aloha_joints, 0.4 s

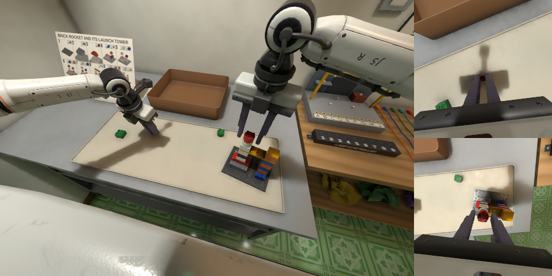R joints 94 19 -82 95 -85 99 -89, 434 -35 172, 0 1 -100, -23 -97 -1, 44. L joints 84 66 -97 104 -101 68 -153, 484 340 26, 19 -4 -98, -22 -97 0, 14. Torso joints 316. Base. Head 14 52. Camera 143 19 498, 60 15 -78, 25 -97 0
[1.460, 1.157, -1.689, 1.815, -1.762, 1.192, -2.670, 0.11, 1.636, 0.323, -1.430, 1.661, -1.490, 1.719, -1.558, 0.35, 0.316, 0.000, 0.000, 0.000, 0.250, 0.900]

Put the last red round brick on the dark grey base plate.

[1.472, 1.110, -1.697, 1.906, -1.803, 1.221, -2.525, 0.00, 1.707, 0.361, -1.406, 1.678, -1.415, 1.761, -1.564, 0.38, 0.316, 0.000, 0.000, 0.000, 0.250, 0.900]
